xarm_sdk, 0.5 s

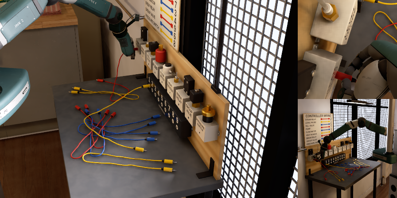R 422 660 154, 12 84 -52, 16 -54 -83, 1, tips 16 35 106, 19 56 108, 7 45 63. Base. Camera 723 -907 808, -13 86 -50, 99 14 0
arm.set_servo_cartesian([422.2, 660.1, 153.7, -122.3, -11.7, -0.9])
arm.set_gripper_position(6)
arm.move_thumb(15.9, 35.1, 105.7)
arm.move_index(18.5, 56.5, 107.8)
arm.move_middle(6.7, 45.2, 62.7)
base.move(0.0, 0.0, 0.0)

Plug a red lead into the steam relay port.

arm.set_servo_cartesian([421.6, 658.8, 154.0, -122.4, -11.6, -0.9])
arm.set_gripper_position(69)
arm.move_thumb(15.7, 29.4, 106.1)
arm.move_index(17.5, 61.8, 108.0)
arm.move_middle(6.7, 45.2, 62.8)
